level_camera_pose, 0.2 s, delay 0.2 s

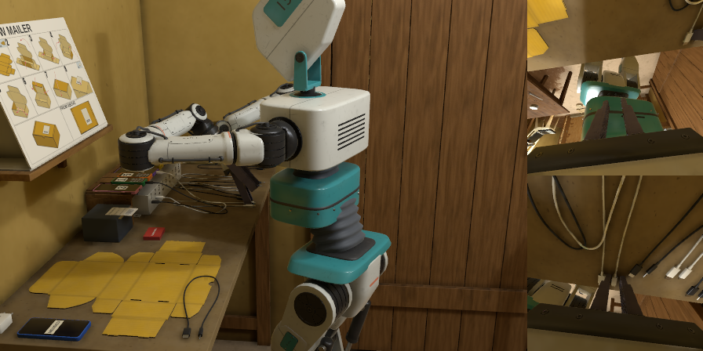R -64 688 1873, 35 94 -3, 10 0 99, 21. L -39 544 1609, 64 76 -7, 12 0 99, 28. Base. Camera 703, 0 31 95, 100 2 0
R484672718535594497510500599021 L490636652564576493512500599028 B500500500

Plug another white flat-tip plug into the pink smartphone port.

R484672718535594497510500599000
